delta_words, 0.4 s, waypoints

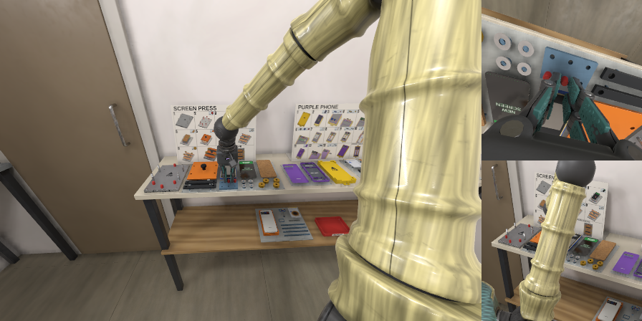R -54 397 588, -1 98 18, -100 0 -5, 16. Base. Head -35 28. Camera 432, 0 48 88, 100 0 0

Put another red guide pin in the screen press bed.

R down 2 close 8
